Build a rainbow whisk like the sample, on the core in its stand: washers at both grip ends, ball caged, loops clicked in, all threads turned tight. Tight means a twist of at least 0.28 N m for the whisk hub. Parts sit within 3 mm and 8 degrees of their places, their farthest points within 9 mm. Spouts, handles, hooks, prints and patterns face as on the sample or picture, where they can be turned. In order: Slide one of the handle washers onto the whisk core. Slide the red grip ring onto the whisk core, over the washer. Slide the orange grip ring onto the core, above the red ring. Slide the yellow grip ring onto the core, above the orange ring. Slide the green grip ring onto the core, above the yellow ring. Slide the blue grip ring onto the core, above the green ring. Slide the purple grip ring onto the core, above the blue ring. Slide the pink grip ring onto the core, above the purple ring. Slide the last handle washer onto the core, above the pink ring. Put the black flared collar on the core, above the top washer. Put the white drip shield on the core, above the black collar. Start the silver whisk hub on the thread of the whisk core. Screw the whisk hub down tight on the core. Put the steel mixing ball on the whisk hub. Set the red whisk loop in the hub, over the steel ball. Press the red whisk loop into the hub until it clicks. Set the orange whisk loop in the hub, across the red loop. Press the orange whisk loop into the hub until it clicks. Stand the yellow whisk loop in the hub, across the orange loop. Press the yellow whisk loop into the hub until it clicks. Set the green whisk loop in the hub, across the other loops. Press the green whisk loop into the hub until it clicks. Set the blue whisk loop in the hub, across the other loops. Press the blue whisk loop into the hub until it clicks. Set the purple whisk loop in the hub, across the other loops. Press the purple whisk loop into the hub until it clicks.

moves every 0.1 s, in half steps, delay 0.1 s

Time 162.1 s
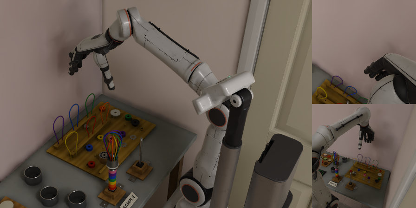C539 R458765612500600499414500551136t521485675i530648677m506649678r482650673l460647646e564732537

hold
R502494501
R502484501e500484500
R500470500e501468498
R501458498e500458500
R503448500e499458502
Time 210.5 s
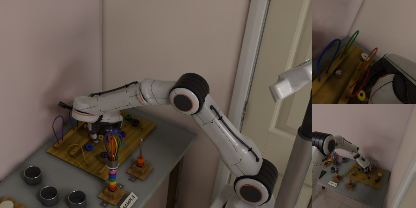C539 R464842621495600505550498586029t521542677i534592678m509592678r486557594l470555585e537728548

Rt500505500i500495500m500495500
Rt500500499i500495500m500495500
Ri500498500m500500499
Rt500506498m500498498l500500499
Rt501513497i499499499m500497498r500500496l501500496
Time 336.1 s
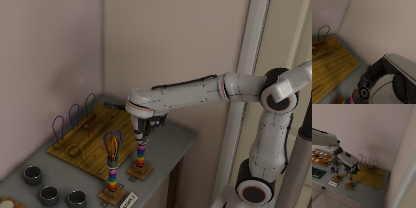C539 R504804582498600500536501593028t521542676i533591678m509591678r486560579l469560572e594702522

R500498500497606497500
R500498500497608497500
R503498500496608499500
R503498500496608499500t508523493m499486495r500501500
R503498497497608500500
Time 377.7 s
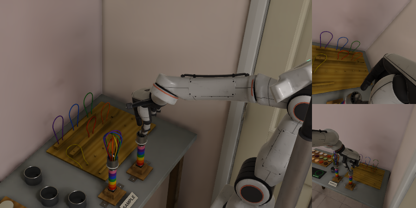C539 R504792583500600500465500594013t521542676i522591678m509562605r486557593l469556584e612704514

R461486546500478500500
R448512561500472500500t500504500i500495500
R439526569500468503500t500504500i500496500
R435536570500468503500
R433538572502466501500t501503499i501496499m500500499
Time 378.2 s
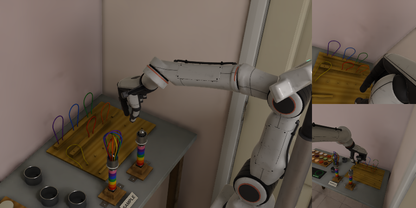C539 R491792596500600499444501583004t521548676i522584678m509562606r486557593l469556584e600702518

R433542566503468503500t500499500i500499500m500500499
R433544563502470504500t500502499i500497499
R432546561502472504500t500509498i501491497m500500497r500501497l501500497
R432548561502474504500t501516495i502484494m500500495r500500496l501501496
R435548552502476504500t501515495i502486495r500500496
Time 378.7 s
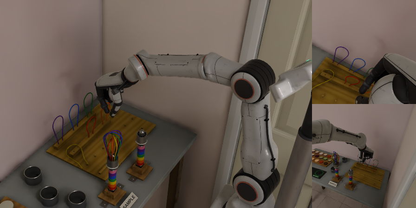C539 R472804614502600499423502564000t522554675i523576676m509562603r486557592l470556583e578704535

R440546546502478504500t499493502i498509503m500500503r500500503l500499503
R456536533502484504500m500500503r500500503
R472524521502490504500m500500503r500500503l500500503
R485510511t500497501m500500502r500500501l500500501
Ri500501500
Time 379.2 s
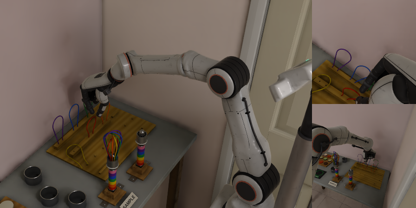C539 R459813623501600499414501551001t521550676i522582678m509562604r486557593l470556584e564712548

hold
R503498500500500503500
hold
R501500498
hold
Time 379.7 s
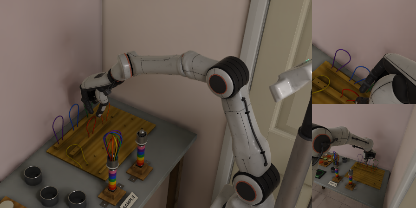C539 R459813624499600499414500551002t521550676i523583678m509562606r486557594l469555585e564712549

R495500493
R488502490
R488508490
R491514492
R497516495
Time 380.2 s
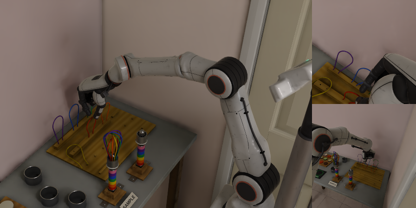C539 R456815622499600499414500551002t521550676i523583678m509562606r486557594l469555585e562712549

R500514497t501501500i500499500
R503510500t500504500i500496500
hold
Rt500504500i500496500
R501498498t500504500i500496500
